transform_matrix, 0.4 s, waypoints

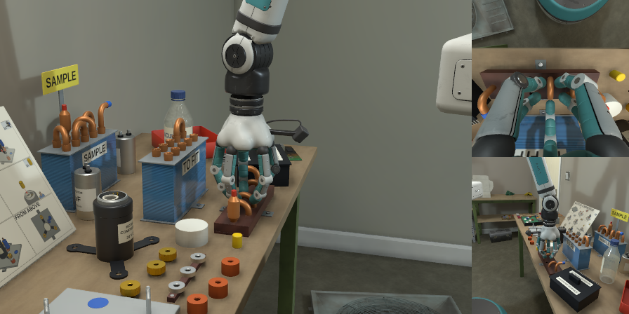R 532 -7 47, 0 0 -100, 60 80 0, 34, tips 0 -26 147, 24 -8 147, 13 20 146, -15 21 147, -24 -8 146. Base. Camera 22 862 414, 50 -82 -29, -85 -52 1
matrix: -0.797 0.604 -0.001 0.532 0.604 0.797 0.004 -0.007 0.003 0.002 -1.000 0.047; gripper: 0.034; thumb: 0.000 -0.026 0.147; index: 0.024 -0.008 0.147; middle: 0.013 0.020 0.146; ring: -0.015 0.021 0.147; little: -0.024 -0.008 0.146
base: 0.000 0.000 0.000

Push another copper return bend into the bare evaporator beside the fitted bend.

matrix: -0.798 0.603 -0.002 0.532 0.603 0.798 0.002 -0.007 0.003 0.000 -1.000 0.045; gripper: 0.024; thumb: 0.000 -0.021 0.147; index: 0.019 -0.006 0.147; middle: 0.012 0.017 0.147; ring: -0.011 0.016 0.147; little: -0.020 -0.007 0.146
